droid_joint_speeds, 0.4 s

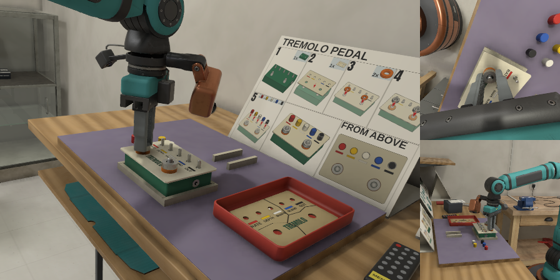R joints -19 -3 106 0 77 61, 587 186 79, 0 0 -100, 66 75 0, 22. Camera 354 -377 312, 52 78 -34, 85 -52 11

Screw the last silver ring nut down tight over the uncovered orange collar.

[0.00, 0.00, 0.00, 0.00, -0.01, 1.80, 1.00]
